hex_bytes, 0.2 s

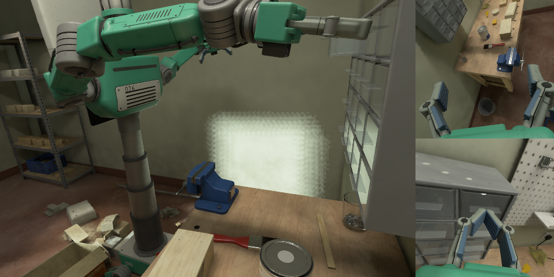R 202 -21 339, 80 19 -57, -59 0 -81, 0. L 37 -3 1122, 11 56 -82, -98 19 0, 116. Base. Camera 1401, -2 32 95, 100 7 0

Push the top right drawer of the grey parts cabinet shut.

81A7E8840800800800FFF7FA8097EF8008008000007FE7FF7FD
